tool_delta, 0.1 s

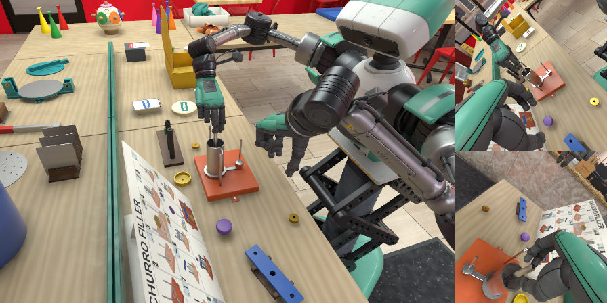R -18 482 731, 1 100 -3, 26 -3 -97, 23, tips 15 28 124, 24 66 125, 6 66 125, -10 42 60, -22 40 54. L 122 373 448, 0 100 0, 33 0 -94, 45, tips 15 -17 124, 23 -77 125, 6 -77 125, -10 -40 66, -21 -39 59. Base. Camera 690, 2 62 78, 100 -4 0

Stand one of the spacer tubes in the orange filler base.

R499500496500500500501t500499500i500501500m500501500r500498506l501499505 L500500500500500500501t500501500i500500500m500499500r500500500l500500500 B500500500
